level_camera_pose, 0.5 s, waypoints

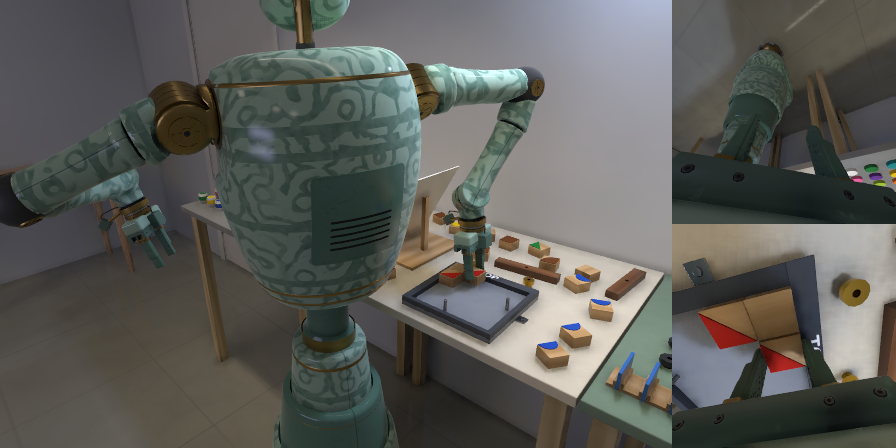R 346 585 1045, 10 99 -10, 72 -1 69, 43. L -452 485 1003, 34 94 -2, 7 0 100, 58. Base. Camera 628, -2 38 92, 100 4 0
R587646511510599490572499569043 L387621501534594498507500600058 B500500500

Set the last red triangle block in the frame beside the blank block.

R587647512510599491572499569055
